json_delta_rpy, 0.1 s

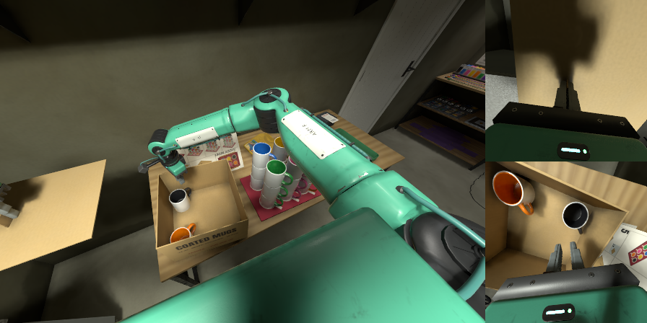R 603 69 237, 0 0 -100, 89 45 0, 17. L 557 514 358, -1 0 -100, 2 -100 0, 2. Base. Head -22 48. Camera 130 -26 804, 62 -25 -75, -37 -93 0

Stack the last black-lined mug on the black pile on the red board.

{"right": {"position": {"x": 0.4, "y": 4.0, "z": -9.4}, "rotation": {"roll": 0.4, "pitch": -0.2, "yaw": 4.4}}, "left": {"grip": 0.00}}
